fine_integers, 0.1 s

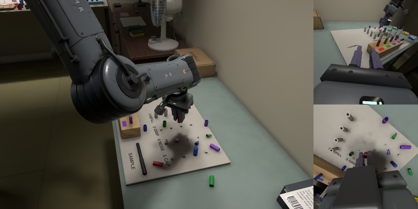R 390 -112 870, 18 19 -97, 73 -68 0, 13. L 162 196 876, 80 -57 -20, -58 -82 0, 26. Base. Camera 176 -724 1409, 17 78 -60, 98 -20 0
38989,-11163,86971,-27650,-12057,-3671,1280,16159,19618,87604,20755,-6576,16854,2575,0,0,0

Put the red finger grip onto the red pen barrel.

35106,-6778,89371,-27632,-12065,-3636,939,16117,19676,87588,20766,-6576,16851,2575,6,-11,5
